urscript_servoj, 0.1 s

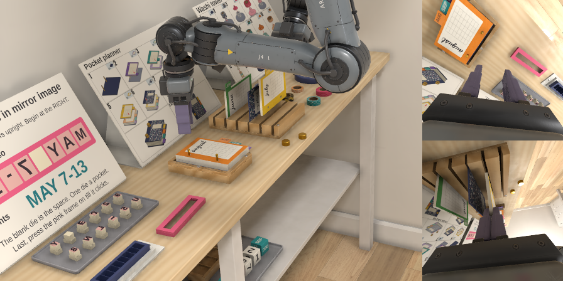R joints 39 68 -94 117 -23 0 28, 262 -161 149, 2 68 -73, -100 3 0, 5. L joints -20 1 4 122 10 -102 13, 309 282 160, 0 0 -100, -43 90 0, 42. Torso joints 691. Base. Camera -454 1442 770, 47 -77 -43, -87 -48 -9
servoj([0.6833, 1.1886, -1.6360, 2.0411, -0.4023, -0.0015, 0.4956]) # right
rq_move(241) # right
servoj([-0.3565, 0.0095, 0.0619, 2.1326, 0.1666, -1.7782, 0.2276]) # left
rq_move(141) # left
set_torso([0.691])
set_base([0.000, 0.000, 0.0000])

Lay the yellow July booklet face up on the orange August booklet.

servoj([0.6521, 1.1799, -1.6181, 2.0373, -0.3601, 0.0580, 0.5958]) # right
rq_move(255) # right
servoj([-0.3564, 0.0104, 0.0621, 2.1329, 0.1664, -1.7787, 0.2279]) # left
set_base([0.000, 0.000, -0.0002])
